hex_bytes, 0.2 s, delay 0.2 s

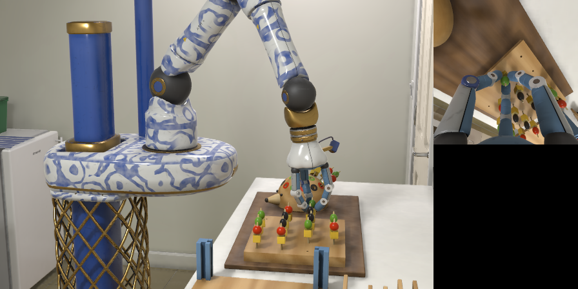R 212 433 1411, 13 99 -3, 12 -5 -99, 12, tips 0 -16 147, 11 6 147, -12 8 147. Base. Camera 503, 0 20 98, 100 1 0

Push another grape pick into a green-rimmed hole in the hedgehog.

81C80D710800800800FFD800800800800800800800800800800800800
